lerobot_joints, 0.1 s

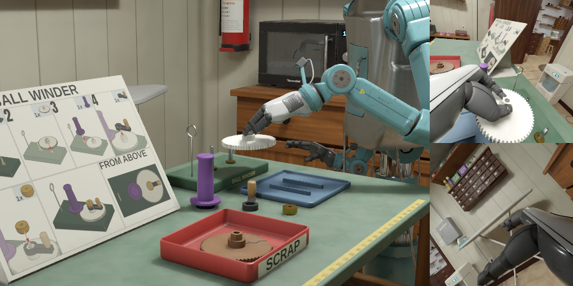R joints -23 18 -3 47 23 83 86, 221 -386 745, 89 46 5, 42 -86 29, 96, tips 15 -12 123, 21 106 124, 4 106 125. L joints -8 32 20 131 27 -63 77, 466 373 979, 60 -47 -65, -62 -78 0, 5, tips 15 -33 124, 15 -61 125, 7 -44 65. Torso joints 324. Base. Camera 612 1784 1270, -4 -97 -22, -100 5 0
{"right_j1.pos": -22.7, "right_j2.pos": 17.9, "right_j3.pos": -2.7, "right_j4.pos": 46.9, "right_j5.pos": 22.7, "right_j6.pos": 82.6, "right_j7.pos": 85.6, "right_grip.pos": 100, "right_thumb_x.pos": 15.0, "right_thumb_y.pos": -12.0, "right_thumb_z.pos": 123.1, "right_index_x.pos": 21.2, "right_index_y.pos": 105.6, "right_index_z.pos": 124.3, "right_middle_x.pos": 4.0, "right_middle_y.pos": 106.3, "right_middle_z.pos": 125.3, "left_j1.pos": -7.7, "left_j2.pos": 31.9, "left_j3.pos": 20.1, "left_j4.pos": 131.2, "left_j5.pos": 26.6, "left_j6.pos": -62.8, "left_j7.pos": 77.3, "left_grip.pos": 5, "left_thumb_x.pos": 15.3, "left_thumb_y.pos": -32.5, "left_thumb_z.pos": 123.7, "left_index_x.pos": 15.4, "left_index_y.pos": -61.4, "left_index_z.pos": 125.2, "left_middle_x.pos": 6.9, "left_middle_y.pos": -43.5, "left_middle_z.pos": 65.1, "t1.pos": 323.5, "forward.pos": 0.0, "left.pos": 0.0, "turn_left.pos": 0.0}

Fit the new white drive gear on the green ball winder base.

{"right_j1.pos": -22.7, "right_j2.pos": 17.9, "right_j3.pos": -2.7, "right_j4.pos": 46.9, "right_j5.pos": 22.7, "right_j6.pos": 82.6, "right_j7.pos": 85.6, "right_grip.pos": 100, "right_thumb_x.pos": 15.0, "right_thumb_y.pos": -12.0, "right_thumb_z.pos": 123.1, "right_index_x.pos": 21.2, "right_index_y.pos": 105.6, "right_index_z.pos": 124.3, "right_middle_x.pos": 4.0, "right_middle_y.pos": 106.3, "right_middle_z.pos": 125.3, "left_j1.pos": 0.2, "left_j2.pos": 31.3, "left_j3.pos": 13.7, "left_j4.pos": 127.7, "left_j5.pos": 22.6, "left_j6.pos": -65.1, "left_j7.pos": 78.7, "left_grip.pos": 0, "left_thumb_x.pos": 17.3, "left_thumb_y.pos": -48.5, "left_thumb_z.pos": 118.7, "left_index_x.pos": 18.4, "left_index_y.pos": -43.4, "left_index_z.pos": 119.2, "left_middle_x.pos": 6.8, "left_middle_y.pos": -44.5, "left_middle_z.pos": 64.0, "t1.pos": 323.6, "forward.pos": -0.2, "left.pos": -0.1, "turn_left.pos": 0.0}
